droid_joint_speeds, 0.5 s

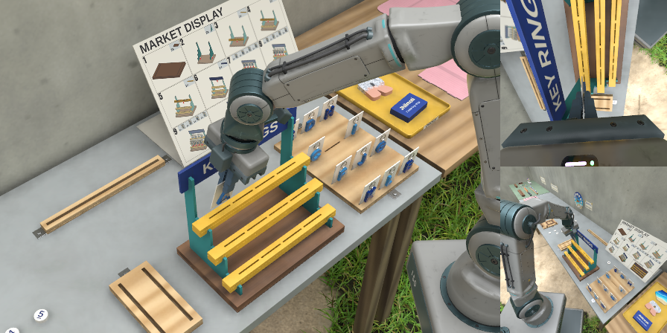R joints 41 15 30 107 -13 48 -45, 531 -143 1025, 20 -9 -98, -62 76 -20, 3. Torso joints 478. Base. Camera 516 672 1895, -2 -70 -71, -100 3 0

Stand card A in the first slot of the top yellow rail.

[-0.02, 0.03, 0.00, 0.01, -0.03, -0.04, 0.02, 1.00, 0.000, 0.000, 0.000, 0.000]
